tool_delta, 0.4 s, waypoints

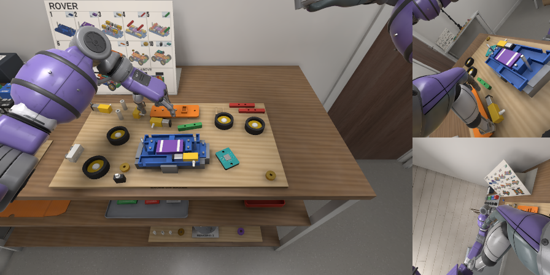R 153 60 362, -67 -20 -72, -73 35 58, 52, tips 15 1 124, 15 92 125, 7 44 75, -10 41 66. L -143 384 420, 3 98 19, -99 1 14, 51, tips 15 -1 125, 15 -92 125, 6 -43 74, -10 -40 66. Base. Head 0 50. Camera 1254, 0 77 64, 100 0 0

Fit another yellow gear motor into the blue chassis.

R500500500500500500499t500500500i500499500m500500500r500500500 L501502514499499501501t500500500i500500500m500499500r500499499 B500500500
